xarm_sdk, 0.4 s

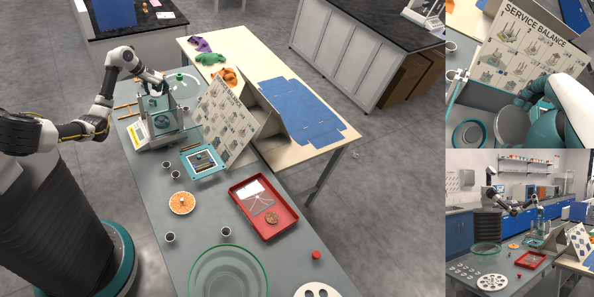R 560 -336 286, 1 0 -100, 39 -92 0, 51, tips 15 11 124, 23 77 125, 7 77 125, -10 43 56, -22 42 51. Base. Camera -381 -814 1123, 64 10 -76, 23 -97 6
arm.set_servo_cartesian([560.0, -336.4, 285.9, 179.9, -0.3, 22.9])
arm.set_gripper_position(448)
arm.move_thumb(14.5, 11.2, 124.2)
arm.move_index(23.4, 76.8, 125.3)
arm.move_middle(6.7, 76.7, 125.1)
arm.move_ring(-9.8, 43.1, 55.6)
arm.move_little(-21.7, 41.6, 51.3)
base.move(0.0, 0.0, 0.0)

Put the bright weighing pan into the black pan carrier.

arm.set_servo_cartesian([559.4, -337.8, 286.1, 180.0, -0.4, 22.9])
arm.set_gripper_position(317)
arm.move_thumb(16.8, 34.7, 120.9)
arm.move_index(22.9, 65.3, 123.9)
arm.move_middle(6.6, 66.5, 122.2)
arm.move_ring(-9.9, 43.3, 55.2)
arm.move_little(-21.2, 41.1, 51.8)
base.move(4.2, 8.5, 0.3)
